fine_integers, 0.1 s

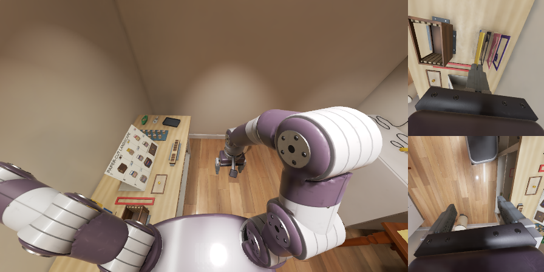R 322 -134 426, 0 0 -100, 0 100 0, 94. L 223 569 260, 0 1 -100, 11 99 1, 1. Base. Camera 20 -2 989, 68 -4 -73, -6 -100 0
32224,-13416,42646,3,-31394,44,9400,22328,56853,25978,1750,31351,162,85,0,0,0

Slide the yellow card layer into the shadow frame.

32219,-13452,42646,1,-31407,2,9400,21959,51605,25963,1728,31385,10,0,-1,11,-3
